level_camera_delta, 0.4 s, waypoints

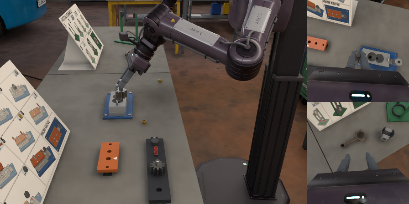R 6 376 1620, -50 84 22, 40 0 92, 45. L -110 426 963, -57 81 -10, -18 0 98, 13. Base. Camera 576, 0 46 89, 100 0 0

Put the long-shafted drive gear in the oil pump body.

R500500500500500500500 L479519566500510500487 B500500500
